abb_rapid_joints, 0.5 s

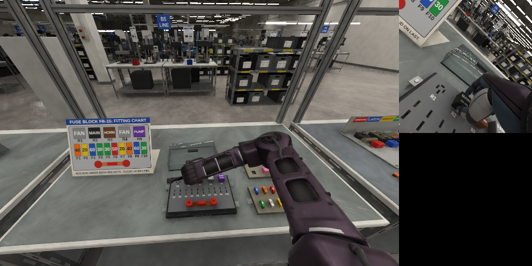R joints 87 30 -115 107 38 -70 107, 521 -70 55, 2 2 -100, 98 -18 2, 10, tips 13 26 103, 12 59 104, 6 38 52, -8 36 47, -18 35 42. Torso joints 761. Base. Head -14 35. Camera 136 -24 599, 79 -20 -58, -25 -97 0
MoveAbsJ [87.1,29.8,-115.5,106.7,38.0,-70.1,107.2], vmax, fine, tool0;
g_MoveTo 10.2;
Set_thumb [12.7,25.7,103.1];
Set_index [12.2,59.4,104.4];
Set_middle [5.8,37.6,52.3];
Set_ring [-8.1,35.6,47.1];
Set_little [-18.3,35.0,42.4];
Set_torso [760.8];
Set_base [0.0,0.0,0.0];
Set_head [-14.4,35.5];

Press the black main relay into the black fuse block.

MoveAbsJ [87.5,29.9,-115.5,106.7,38.3,-70.0,106.9], vmax, fine, tool0;
g_MoveTo 13.9;
Set_thumb [12.5,21.8,103.6];
Set_index [12.1,62.9,104.7];
Set_ring [-8.1,35.8,47.1];
Set_little [-18.0,35.0,42.3];
Set_torso [762.8];
Set_base [0.0,-0.1,0.0];
Set_head [-14.5,35.5];
